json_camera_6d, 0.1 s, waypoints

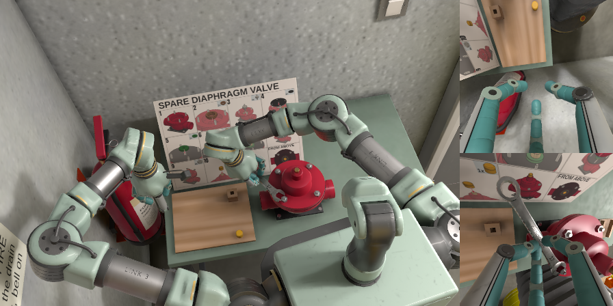R 73 70 1382, 41 39 82, 86 13 -49, 3, tips 0 -4 145, 16 10 147, -6 3 146. L -184 123 1227, 9 57 82, 49 69 -53, 34, tips 0 25 147, 22 -12 146, -21 -12 147. Camera 1307, -10 -56 -82
{"right": {"position": [0.073, 0.070, 1.382], "rotation": [0.296, -0.912, 0.285, 0.862, 0.126, -0.491], "gripper": 0.003, "thumb": [0.000, -0.004, 0.145], "index": [0.016, 0.010, 0.147], "middle": [-0.006, 0.003, 0.146]}, "left": {"position": [-0.184, 0.123, 1.227], "rotation": [0.867, -0.450, 0.215, 0.490, 0.690, -0.532], "gripper": 0.034, "thumb": [0.000, 0.025, 0.147], "index": [0.022, -0.012, 0.146], "middle": [-0.021, -0.012, 0.147]}}

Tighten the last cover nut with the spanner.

{"right": {"position": [0.053, 0.069, 1.373], "rotation": [0.174, -0.934, 0.311, 0.906, 0.028, -0.422], "gripper": 0.039, "thumb": [0.000, 0.023, 0.123], "index": [-0.022, -0.013, 0.113], "middle": [0.030, -0.017, 0.109]}, "left": {"position": [-0.184, 0.123, 1.227], "rotation": [0.868, -0.452, 0.208, 0.488, 0.693, -0.531], "gripper": 0.034, "thumb": [0.000, 0.025, 0.147], "index": [0.022, -0.012, 0.146], "middle": [-0.021, -0.012, 0.147]}}
